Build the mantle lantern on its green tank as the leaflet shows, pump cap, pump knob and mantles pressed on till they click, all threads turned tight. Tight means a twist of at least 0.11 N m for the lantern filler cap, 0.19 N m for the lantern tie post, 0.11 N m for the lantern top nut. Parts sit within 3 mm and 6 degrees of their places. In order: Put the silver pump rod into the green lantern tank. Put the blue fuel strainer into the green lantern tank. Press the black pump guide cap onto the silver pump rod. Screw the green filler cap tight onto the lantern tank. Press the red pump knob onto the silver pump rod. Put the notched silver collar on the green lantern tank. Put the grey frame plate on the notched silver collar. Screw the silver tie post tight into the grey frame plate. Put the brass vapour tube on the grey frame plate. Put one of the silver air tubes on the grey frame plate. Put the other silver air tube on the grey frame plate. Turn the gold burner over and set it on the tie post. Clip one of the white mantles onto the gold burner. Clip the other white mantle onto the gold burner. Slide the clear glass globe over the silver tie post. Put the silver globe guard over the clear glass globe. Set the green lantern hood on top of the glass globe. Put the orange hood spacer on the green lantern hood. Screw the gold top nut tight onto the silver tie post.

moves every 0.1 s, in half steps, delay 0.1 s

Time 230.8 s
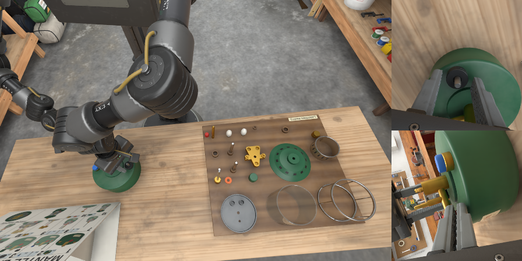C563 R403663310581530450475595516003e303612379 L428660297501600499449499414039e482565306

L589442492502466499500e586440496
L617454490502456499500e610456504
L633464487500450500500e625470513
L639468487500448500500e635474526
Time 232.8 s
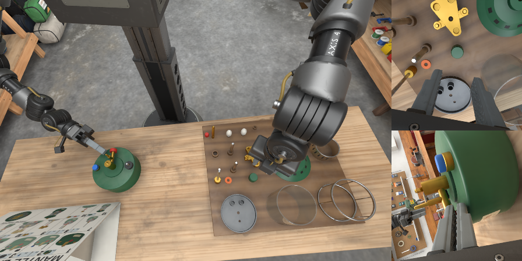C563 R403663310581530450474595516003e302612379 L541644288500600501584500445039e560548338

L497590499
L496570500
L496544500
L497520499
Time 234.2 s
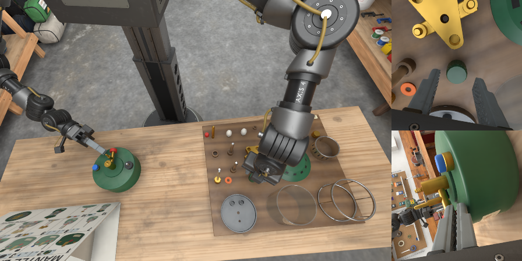C563 R403663310581530450474595516003e302612379 L541672288500600500583500445044e554562333

L500526500
L500514500
L500506500
hold
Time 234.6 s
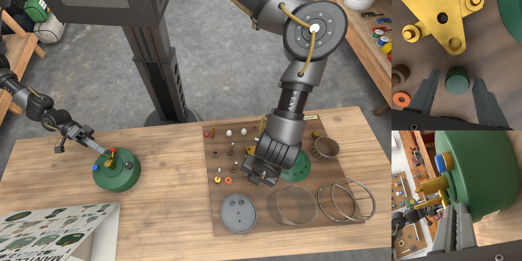C563 R403663310581530450474595516003e302612379 L541677288500600500583500445044e552565332

hold
L500500500500500500460
L500500500500500500460
L502500499500500500460
hold
L499500498500500500471
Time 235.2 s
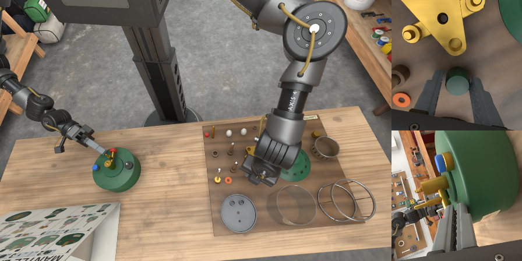C563 R403663310581530450475595516003e302612379 L541677288500600500583500445029e552565332

hold
L500494500
L500482500
L500462500
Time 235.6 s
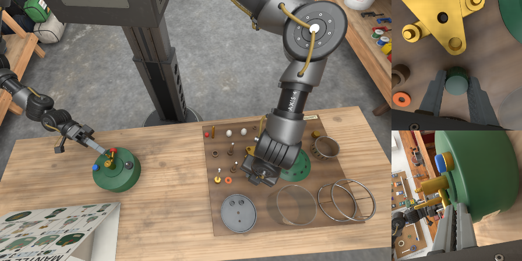C563 R403663310581530450475595516003e302612379 L541677288500600500583500445029e552565332

L499440498
L499416498
L499392498
L499374498e526432523
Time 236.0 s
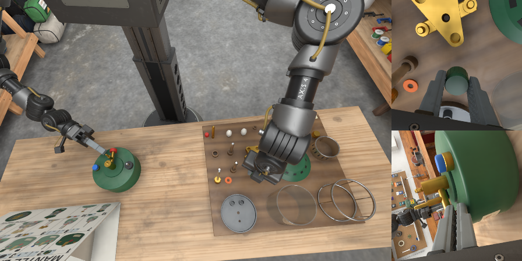C563 R403663310581530450475595516003e302612379 L541665288500600499583500445029e556559335

L499364498e519428522
L490364498
L472370502
L439398502e487444491
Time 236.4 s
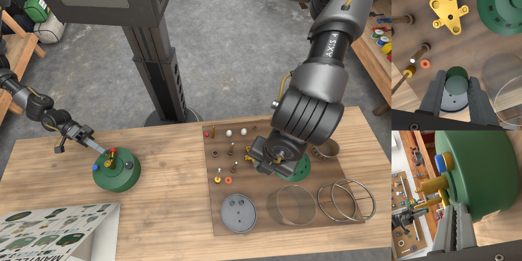C563 R403663310581530450475595516003e302612379 L540639288500600499583500445029e561545340

L401442504e468454469
L370484505502502499500
L360510507
L358518506
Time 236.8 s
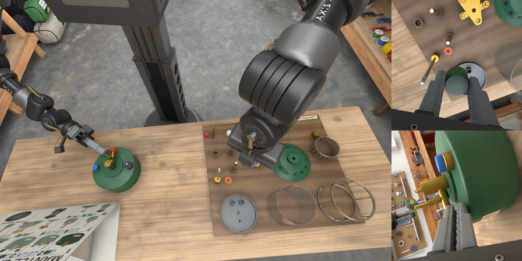C563 R403663310581530450474595516003e302612379 L523625289501600499583499444029e556537335

L362522506501502502500e421506433
L362522506e413502434
L361522509501502502500e407506437
L361522509e400512440
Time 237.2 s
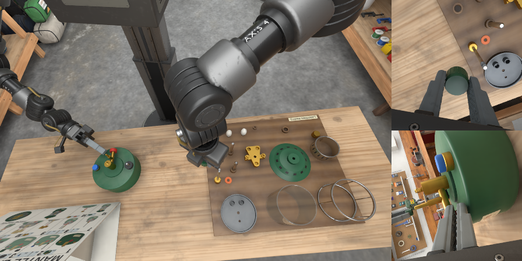C563 R403663310581530450474595516003e302612379 L494629290501600500582499443029e541538321

L360520507500502500500e391512445
L360522507500502500500e383516451
L360520507e380518458
L360520507501502502500e373518468
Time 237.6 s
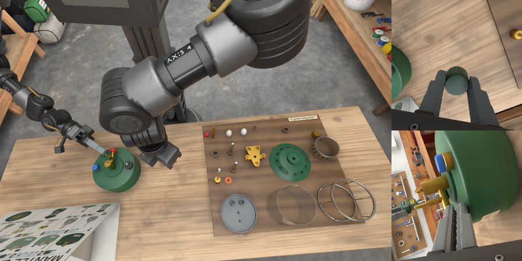C563 R403663310581530450475595516003e302612379 L466634292501600500582499442029e518541310

L363522508
L362522506498502501500
L362520506498502501500
L363520508
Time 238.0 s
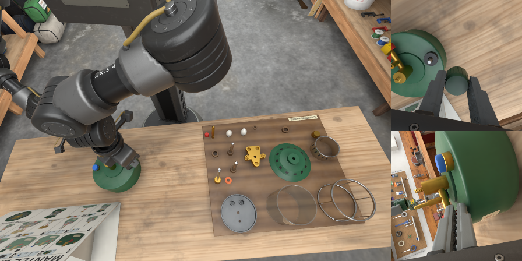C563 R403663310581530450475595516003e302612379 L437638293500600500581500442029e492545304

L365520507500502500500e364520514
L375526507e370520524
L390534504498502501500e387524532
L420546504
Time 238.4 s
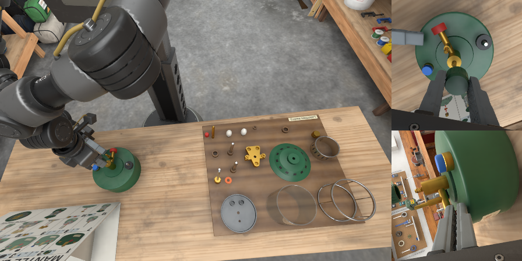C563 R403663310581530450475595516003e302612379 L410642295501600501581500441029e464550307

L450554501
L475554498
L492546497
L499532498
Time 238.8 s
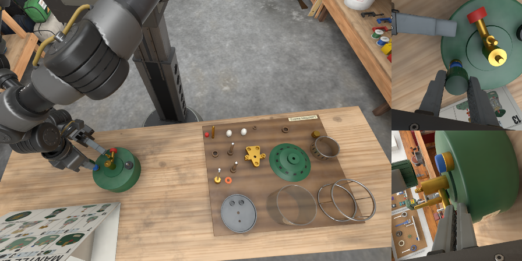C563 R403663310581530450475595516003e302612379 L398652296501600500580500440029e450557312

hold
hold
L502500499
hold
hold
